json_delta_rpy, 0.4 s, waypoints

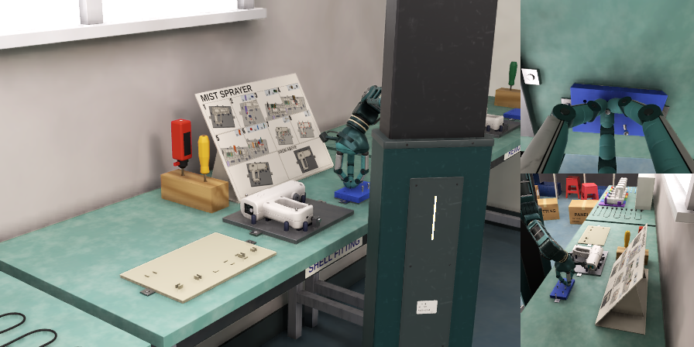R 329 66 39, 0 0 -100, 36 -93 0, 0, tips 0 -8 152, 8 5 152, -6 3 152. Base. Camera -1553 505 674, 95 -9 -30, -10 -100 0

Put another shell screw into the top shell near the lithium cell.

{"arm": {"position": {"x": 0.0, "y": 0.0, "z": 27.0}, "thumb": {"thumb_x": 0.0, "thumb_y": 3.4, "thumb_z": -1.7}, "index": {"index_x": -4.9, "index_y": -3.4, "index_z": -2.8}, "middle": {"middle_x": 5.6, "middle_y": -3.2, "middle_z": -3.1}}, "base": {"forward": 0.1, "left": 0.0, "turn_left": 0.0}}
